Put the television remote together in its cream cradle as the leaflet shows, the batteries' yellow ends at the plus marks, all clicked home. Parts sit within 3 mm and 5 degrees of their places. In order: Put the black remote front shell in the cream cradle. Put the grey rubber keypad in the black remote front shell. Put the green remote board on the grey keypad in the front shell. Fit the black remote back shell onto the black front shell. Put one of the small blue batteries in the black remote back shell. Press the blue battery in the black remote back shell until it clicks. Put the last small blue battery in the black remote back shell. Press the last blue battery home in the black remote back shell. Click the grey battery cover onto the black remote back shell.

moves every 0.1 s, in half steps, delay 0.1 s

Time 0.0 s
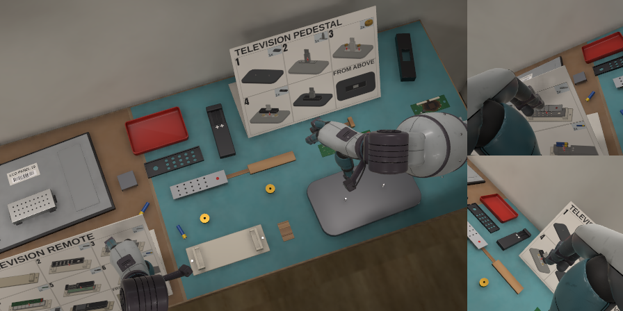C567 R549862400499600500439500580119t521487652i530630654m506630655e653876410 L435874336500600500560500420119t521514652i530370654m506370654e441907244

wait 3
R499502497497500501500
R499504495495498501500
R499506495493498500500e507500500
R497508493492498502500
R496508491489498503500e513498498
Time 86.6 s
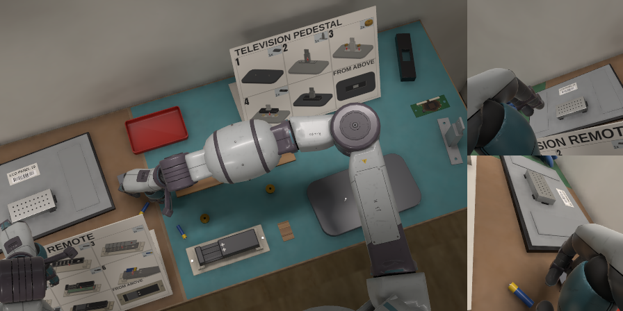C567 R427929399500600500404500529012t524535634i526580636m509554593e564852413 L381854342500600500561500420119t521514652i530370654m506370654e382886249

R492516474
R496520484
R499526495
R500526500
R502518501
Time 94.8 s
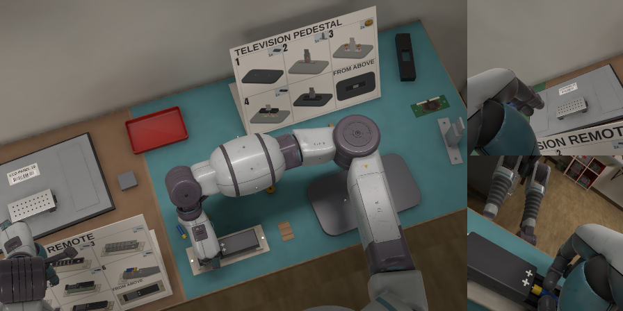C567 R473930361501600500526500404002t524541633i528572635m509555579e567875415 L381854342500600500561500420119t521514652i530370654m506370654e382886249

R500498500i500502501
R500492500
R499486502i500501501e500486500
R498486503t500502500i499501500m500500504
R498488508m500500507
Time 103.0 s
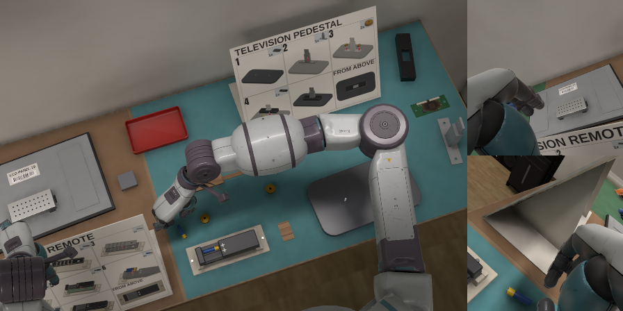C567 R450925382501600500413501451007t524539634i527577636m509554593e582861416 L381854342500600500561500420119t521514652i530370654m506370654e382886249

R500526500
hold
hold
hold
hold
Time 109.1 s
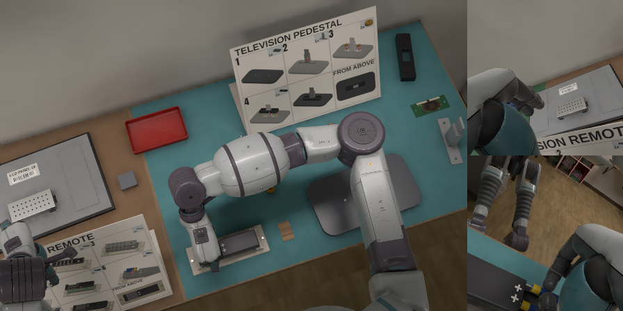C567 R473925357500600501520500402000t525546633i527570635m509555579e569871415 L381854342500600500561500420119t521514652i530370654m506370654e382886249

R500504500500500500500
hold
hold
R497504501
R497510501499498502500
R500514500
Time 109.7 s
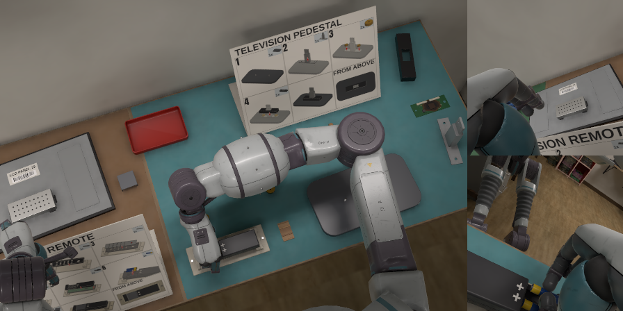C567 R473926357501600501520500402000t525546633i527570635m509555579e569872415 L381854342500600500561500420119t521514652i530370654m506370654e382886249

R500512500t500504499i501494497
R500510500
R500510500
hold
R500512500t500503499i501495497
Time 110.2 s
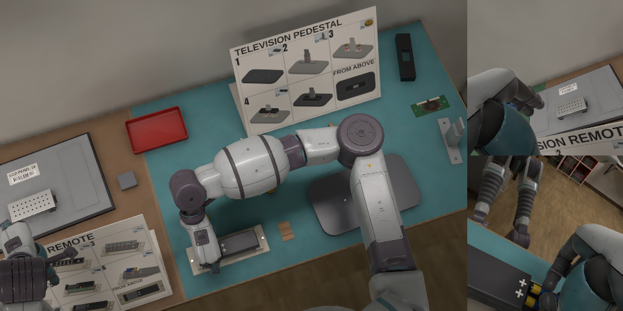C567 R473929357500600500521500402000t524546632i527570635m509555579e569874415 L381854342500600500561500420119t521514652i530370654m506370654e382886249

Rt500501500i500498499
Rt500499500i500501500
Rt500499501
Rt500498501i500501500
Ri500501500
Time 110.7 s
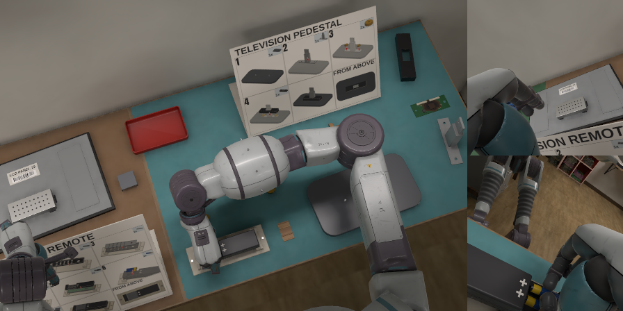C567 R473929357500600501521501402000t524546631i527571636m509555579e569874415 L381854342500600500561500420119t521514652i530370654m506370654e382886249

Rt500496502i500502500
hold
R500506500t500495503
R500500500t500495503
R499494502t500495503
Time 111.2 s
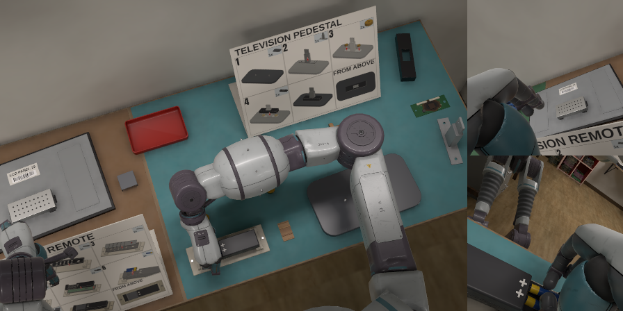C567 R473929357500600501521501402000t524545631i527573636m509555579e569874415 L381854342500600500561500420119t521514652i530370654m506370654e382886249

R499490506e500490500
R498488511
R498490515t500501500i500501500m500499506
R499494518t500502500m500500507
Rm500500507
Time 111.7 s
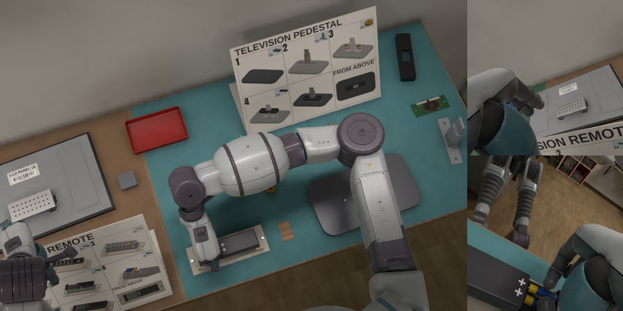C567 R473927359500600500521500402004t524540634i527574636m509555581e569872416 L381854342500600500561500420119t521514652i530370654m506370654e382886249

R500500504m499500507
Rm499499506
hold
Rm500500502
R500508500
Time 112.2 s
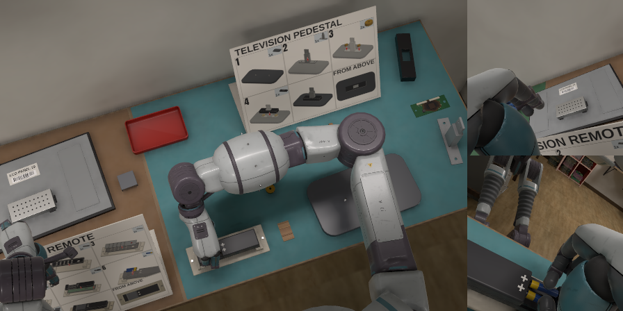C567 R473926361500600500521500402002t524542634i527575636m508554592e569872416 L381854342500600500561500420119t521514652i530370654m506370654e382886249

R500514500
R500516500m500500501
R500518500
Ri499501501
hold
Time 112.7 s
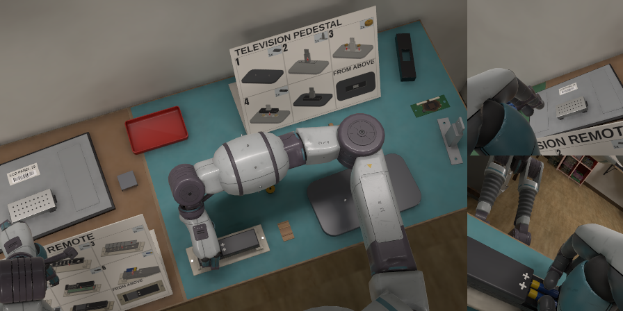C567 R472928360500600500521500402002t524542634i527573634m508554593e569874415 L381854342500600500561500420119t521514652i530370654m506370654e382886249

R501498503i499502503
R501486503e500486500
R499488502i499502502
R500494500
Ri500500499
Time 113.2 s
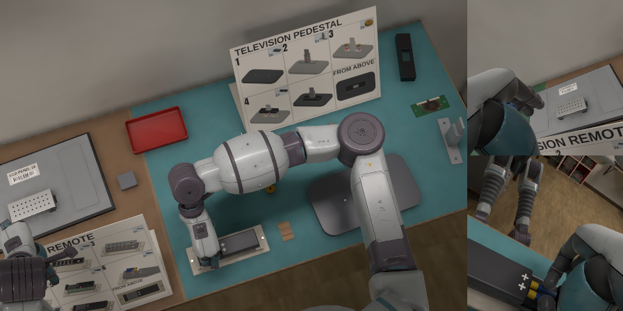C567 R472927361500600500521500402002t524542634i526575636m508554593e569872416 L381854342500600500561500420119t521514652i530370654m506370654e382886249

hold
R498496503500502500500
R486476512500506500500
R472458527500514500500t500498500i500502500
R449464549500532500500t500495500i500505500e489478498
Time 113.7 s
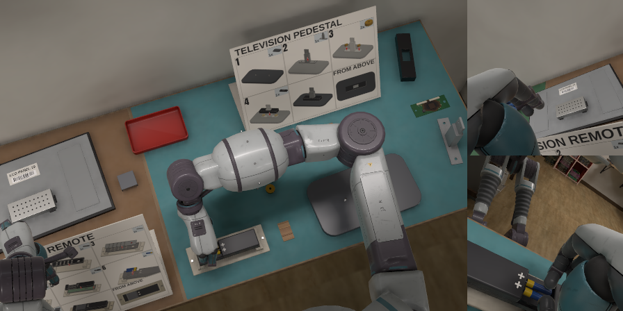C567 R470923363500600500518500402002t524542634i527575635m508554593e569871415 L381854342500600500561500420119t521514652i530370654m506370654e382886249

R430480565500546500500t500491500i499508500e485484498
R422492574500552500500t500489502i499510500e485492498
R420498578500552500500t500489502i498510500e483494497
R420500578502552501500t499489501i498510501e479494496
R420500578501552503500t500493500i499507501e479496496
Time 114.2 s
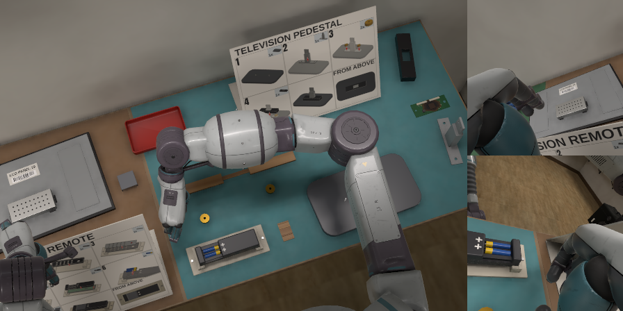C567 R451919381501600499474500403022t524528635i525588635m508554593e564868415 L381854342500600500561500420119t521514652i530370654m506370654e382886249

R420502578501554503500e477494495
R420502578503554502500e474490493
R421502576503554502500e469490493
R421504576502552504500e463490492
R421508576502552504500e464492490
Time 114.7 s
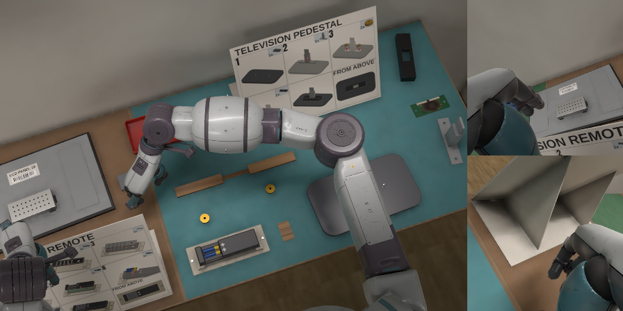C567 R429919402502600499431500428030t524523635i524593636m508554593e555866413 L381854342500600500561500420119t521514652i530370654m506370654e382886249

R422512574503552502500e459492487
R434524563503546502500e465498488
R450532547503538502500e470502491
R473542528503524502500e490510497
R491540511502510504500e499514502
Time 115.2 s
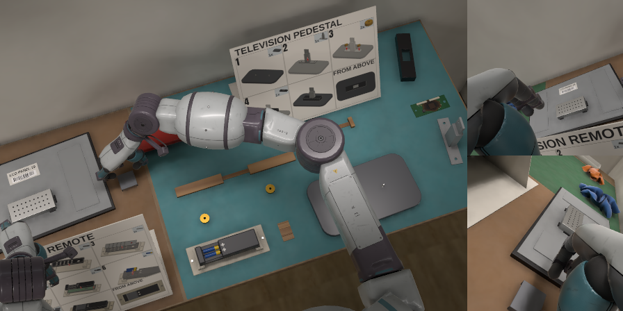C567 R411925418502600499408501461030t524523635i524593636m508554593e544865409 L381854342500600500561500420119t521514652i530370654m506370654e382886249

R499528502e503510502
Re502500501
hold
hold
R502512485503502499500
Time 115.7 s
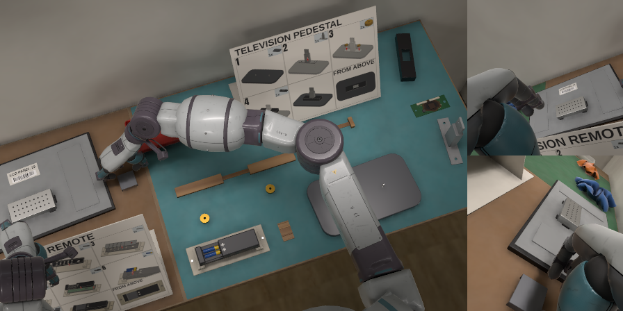C567 R411929418500600500407500463030t524523635i524593636m508554593e544866409 L381854342500600500561500420119t521514652i530370654m506370654e382886249

R505524473
R505528480500502500500
R501526494t500500499
R500524500
R500520500
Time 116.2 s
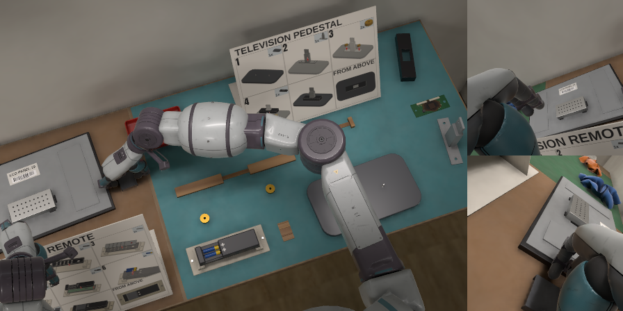C567 R411935415500600500406500465030t524523635i524593636m508554593e545868410 L381854342500600500561500420119t521514652i530370654m506370654e382886249

R502512501
R502506501
hold
Rt500501499i500498499
Rt500505499i501495499
Rt500508499i501491499
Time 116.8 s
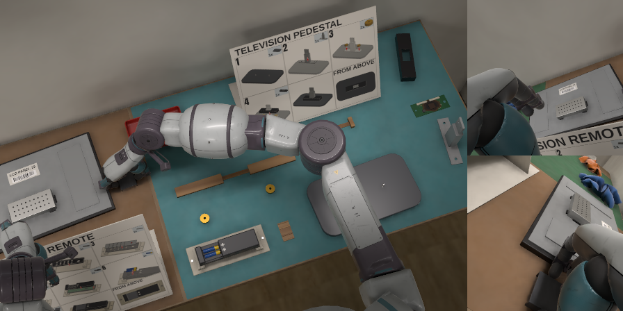C567 R412937415499600500406499465029t524524634i524593636m508554593e546870410 L381854342500600500561500420119t521514652i530370654m506370654e382886249

Rt500510500i502489500
Rt500501500i500498499m500500499
Rt501504499i501495497m500500496
Rt501508498i501491496
Ri501492497m500500496
Rt501511497i502489497m500500496
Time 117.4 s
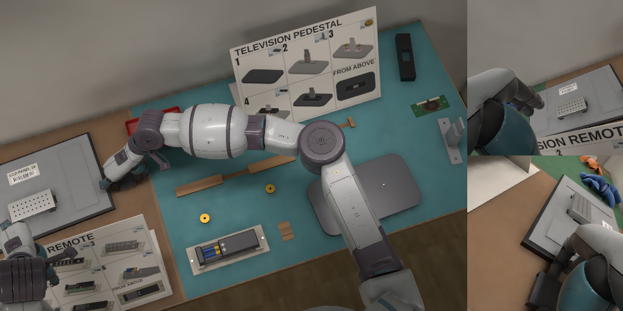C567 R412937415500600500406500465025t524526634i525590635m508554590e546870410 L381854342500600500561500420119t521514652i530370654m506370654e382886249

R499498502m500500496
R499494502m500500496
R500488500m500500496
R501482498
R500474500m501500496
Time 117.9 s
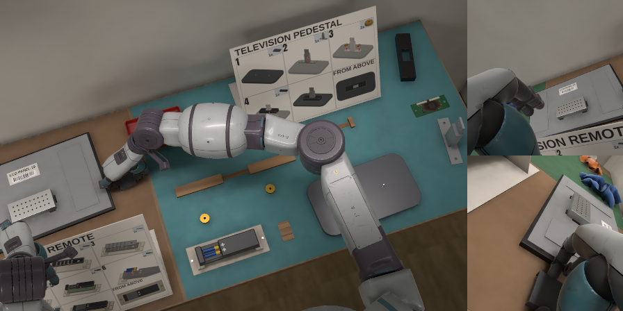C567 R411936415500600500407500465025t525527633i525590635m508554584e545869410 L381854342500600500561500420119t521514652i530370654m506370654e382886249

R500472500
R500482500
R500494500m500501498
hold
hold
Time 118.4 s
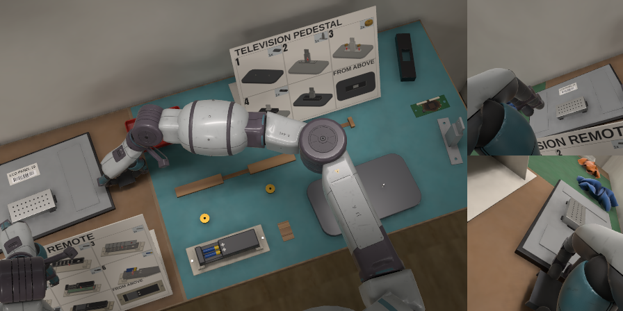C567 R412930415500600500406500465025t525527633i525590635m509555579e546867410 L381854342500600500561500420119t521514652i530370654m506370654e382886249

R507470492500492500500e504482500
R518444483500482500500e511472502
R542444462500468500500e524482507
R565464439500452500500e539502512
R578482430498444499500e539508512
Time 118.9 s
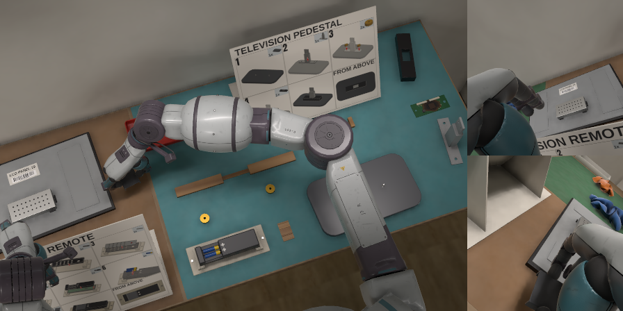C567 R418921409500600501415500448025t525527633i525590635m509555578e549863411 L381854342500600500561500420119t521514652i530370654m506370654e382886249

R579492429499442497500e539514510
R580498427499442497500e533516508
R579502424498442496500e526516507
R579500424498442496500e520510505
R580502427498444496500e514508504
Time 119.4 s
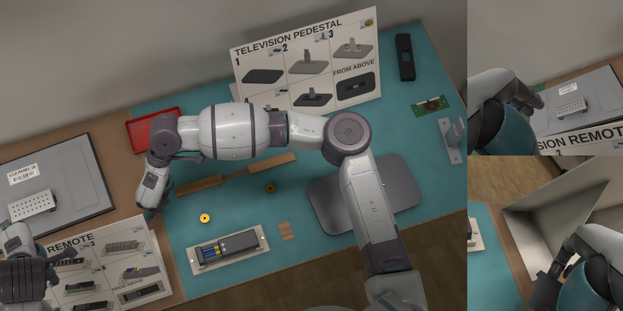C567 R440919389499600502453501412025t525527633i525590635m509555578e560866414 L381854342500600500561500420119t521514652i530370654m506370654e382886249

R580500427498444496500e517508503
R581502425498442496500e511508502
R581504425498442496500e506506501
R577506427499444495500e500506500
R567510436499452495500e500508500
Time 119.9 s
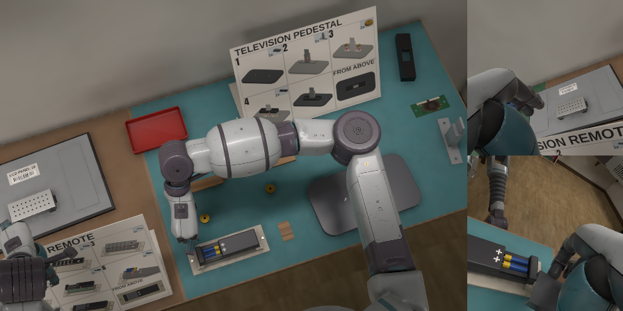C567 R462919369499600501505501400025t525527633i525590635m509555578e566868415 L381854342500600500561500420119t521514652i530370654m506370654e382886249

R556512447498460496500e500508500
R538518465498474496500e496510500
R519522481e502510501
R508518491499498497500
R502512497
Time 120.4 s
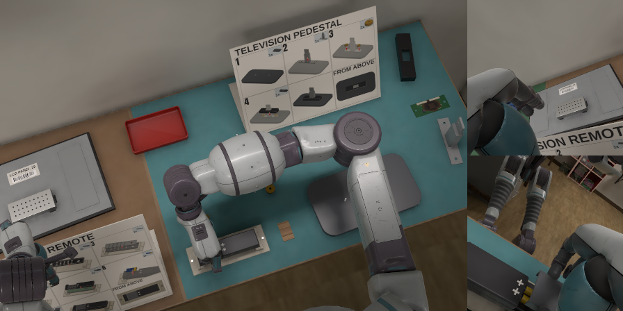C567 R473924359500600501530501404025t525527633i525590635m509555578e566870415 L381854342500600500561500420119t521514652i530370654m506370654e382886249

R500506500
hold
hold
hold
R502502501494498513500
R505506503492498525500
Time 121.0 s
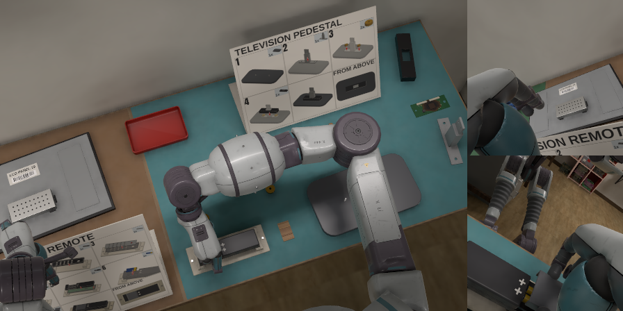C567 R473925359501600501530500404025t525527633i525590635m509555578e566871415 L381854342500600500561500420119t521514652i530370654m506370654e382886249

R507510504493500519500
R502512501
R500510500
R502504501
R503504499502500492500
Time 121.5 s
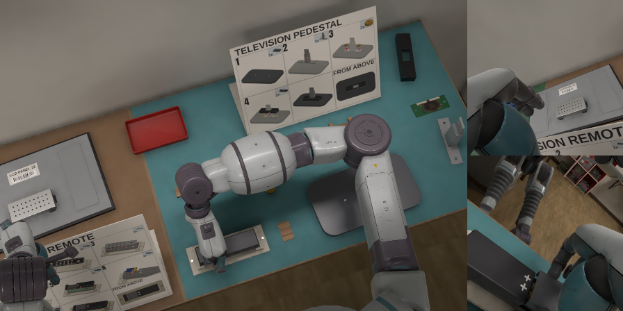C567 R473927360489599496530500405025t525527633i525590635m509555578e573876416 L381854342500600500561500420119t521514652i530370654m506370654e382886249

R500506500505500484500e469484497
R497508498506500483500
R494510499506500487500
R497512498
R500510500502500497500
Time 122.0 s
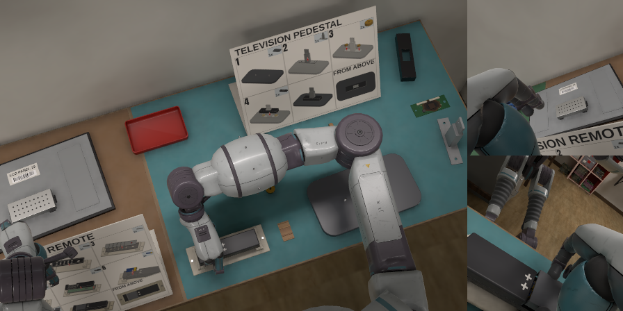C567 R473929359499600500530500405025t525527633i525590635m509555578e567873415 L381854342500600500561500420119t521514652i530370654m506370654e382886249

R502514501
R499514502t502511497
R499516502i501490498
R499518502
hold
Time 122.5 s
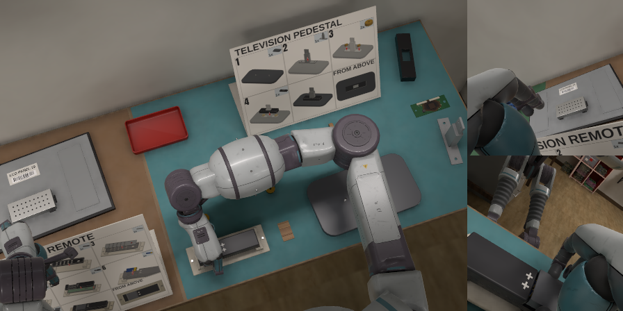C567 R473930360501600501530501405026t525527632i525590635m509555578e566874415 L381854342500600500561500420119t521514652i530370654m506370654e382886249

R500510500
R500502500
R500496500
R500492500
R500490500
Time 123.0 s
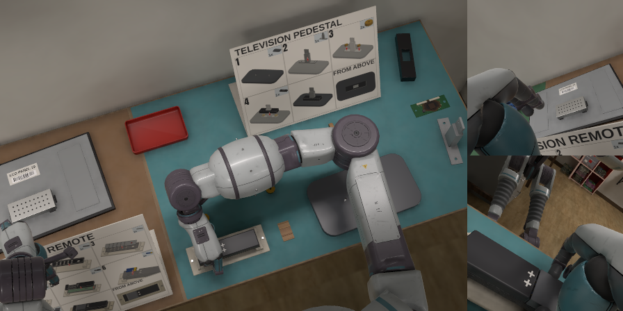C567 R473930360501600500530500405025t525527633i525590635m509555578e566874415 L381854342500600500561500420119t521514652i530370654m506370654e382886249

hold
R500496500
hold
hold
R500506500
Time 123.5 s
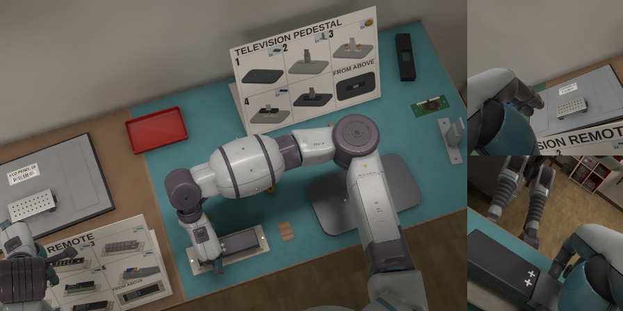C567 R473929360501600501530500405025t525527633i525590635m509555578e566874415 L381854342500600500561500420119t521514652i530370654m506370654e382886249

R500510500t501508498i501492497e500500500
R500508500t500503499i500497499e500498500
Rt500499500i500500501e500498500
Ri500501500
Rt500499500
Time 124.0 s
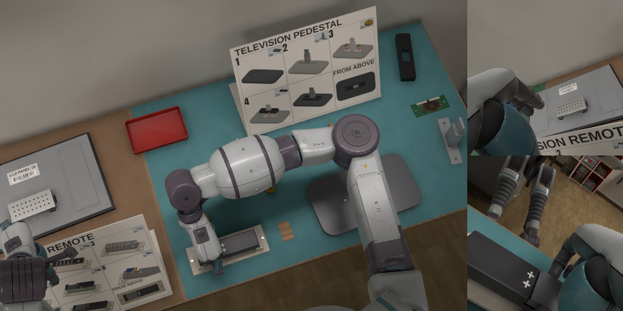C567 R473930360501600500530500405026t525527633i525591635m509555578e566874415 L381854342500600500561500420119t521514652i530370654m506370654e382886249

Rt500499500i500501500
Rt500497502i500502502
Rt500497502i500503502
hold
Rt499499500i499500500m500499505
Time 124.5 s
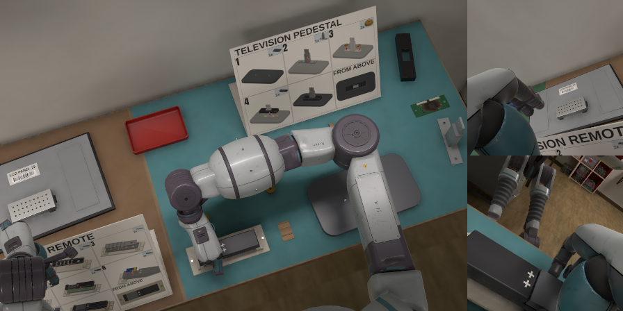C567 R473930360501600501530500405032t525523635i525594637m509555578e566874415 L381854342500600500561500420119t521514652i530370654m506370654e382886249

Rt499500500m500498508
Rm500498509
Rm499500508
R500498500499500502500m499501506
R500492500497500501500
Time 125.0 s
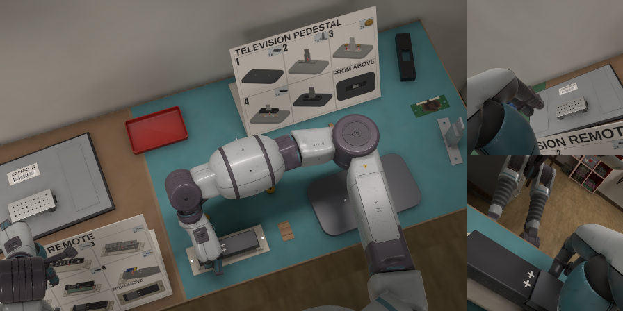C567 R473930360501600501530500405031t524523635i524594637m509553590e566874415 L381854342500600500561500420119t521514652i530370654m506370654e382886249

R500486500497500501500m500501502
R500480500
R500478500
R500486500
hold
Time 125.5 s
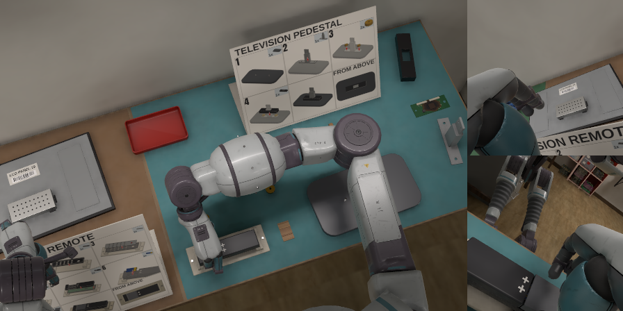C567 R473926359500600499530499405031t524523635i524594637m508555592e567873415 L381854342500600500561500420119t521514652i530370654m506370654e382886249

R499500502
Rt500503499i501496498
Rt500507499i501493498
Rt500510499i502490499
Rt499509499i501490500
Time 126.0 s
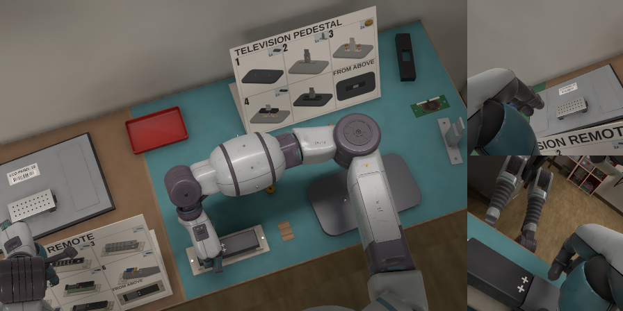C567 R473926360500600499530499405024t524527634i525589635m508555592e567873415 L381854342500600500561500420119t521514652i530370654m506370654e382886249

Rt500506500i501489500
Rt500506500i501495500
Rt500506500i500495500
Rt500498499i500497499
Rt501502497i502490496m500500498
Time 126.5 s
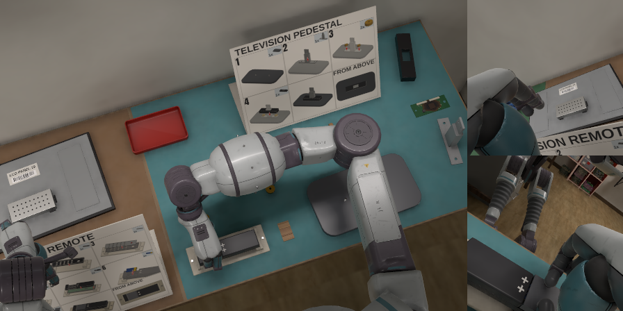C567 R473926360500600499530499405007t524539634i526577636m508555592e567873415 L381854342500600500561500420119t521514652i530370654m506370654e382886249

Rt500498500i500499500m500500501
Rt500502501
hold
R500502500t500507498i501495498m500500498
R500508500t500503500i500501500m500499500
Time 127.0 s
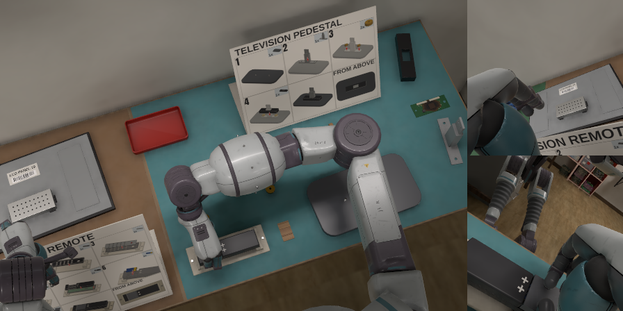C567 R473926360500600499530499405006t524538633i527575635m508555593e567873415 L381854342500600500561500420119t521514652i530370654m506370654e382886249

R500512500
R500512500m500500501e500500500
R500510500e500500500
R501512498i499502501e500504500
R500514500t499499501i499503502e500506500
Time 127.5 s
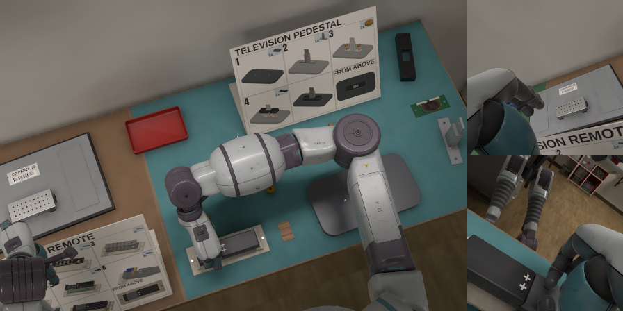C567 R473928360500600499530499405003t524541633i527574634m508554593e567873415 L381854342500600500561500420119t521514652i530370654m506370654e382886249

R500514500
hold
Ri499504503
Rt500498502
Ri499505504
hold
R500510500t499498502
R500504500i498506504
R500496500i498506504
R500488500
R501486498i499505503
Rt500501499i500499500
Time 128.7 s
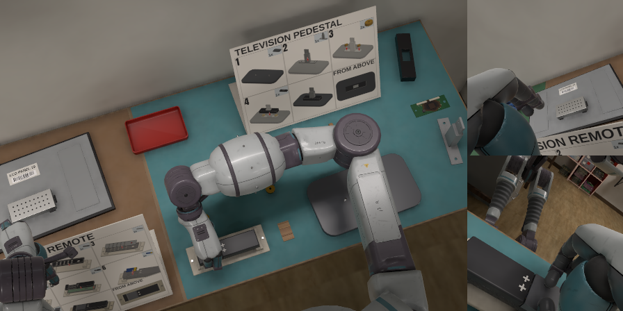C567 R473926360500600499530499405007t524540634i526579638m508554593e567873415 L381854342500600500561500420119t521514652i530370654m506370654e382886249

Ri501497498
Rt501501499i501496497
hold
R503484502t501496500i500502499
R511456505t500493500i499506499e515476502
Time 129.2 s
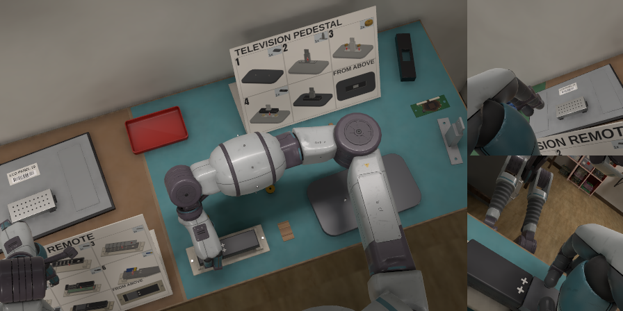C567 R473925359500600499530499405005t524541633i526577636m508554593e567872415 L381854342500600500561500420119t521514652i530370654m506370654e382886249

R525432508t500490502i499510500e527462502
R541422513t500489501i499511500e538460502
R549424516t500490500i499510500e547468503
R546436516498500499500t500493499e546474502
R538450514e539476501
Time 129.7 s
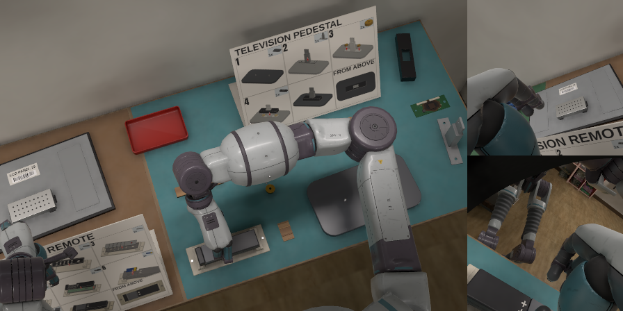C567 R482908362500600499530500405025t524527634i525590635m508554593e575864416 L381854342500600500561500420119t521514652i530370654m506370654e382886249

R529462510
R517476506
R506490501
hold
hold
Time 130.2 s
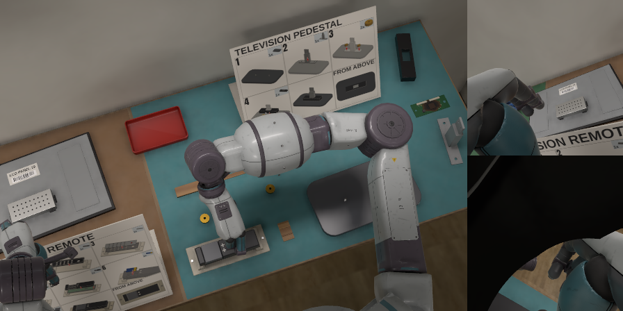C567 R488899365500600499530499405030t524524633i525593635m508554593e582860416 L381854342500600500561500420119t521514652i530370654m506370654e382886249

hold
hold
hold
hold
hold
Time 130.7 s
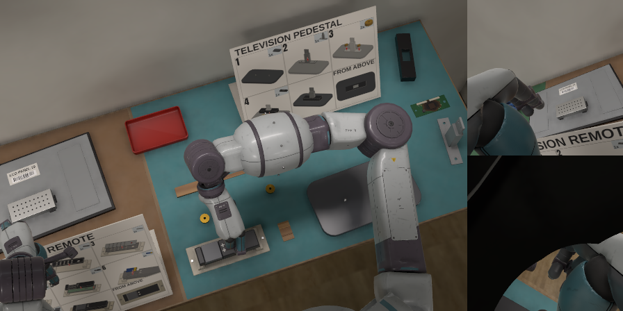C567 R488899365500600499530499405030t524524633i525593635m508554593e582860416 L381854342500600500561500420119t521514652i530370654m506370654e382886249

hold
hold
hold
hold
hold
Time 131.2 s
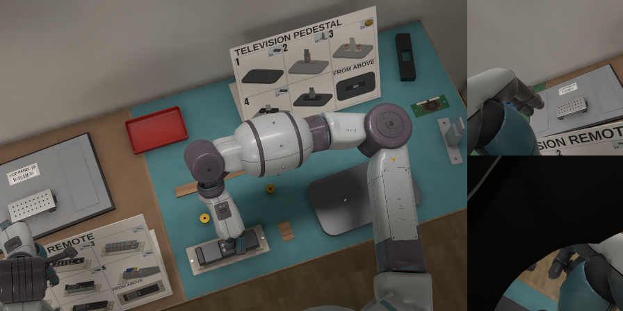C567 R488899365500600499530499405030t524524633i525593635m508554593e582860416 L381854342500600500561500420119t521514652i530370654m506370654e382886249

done
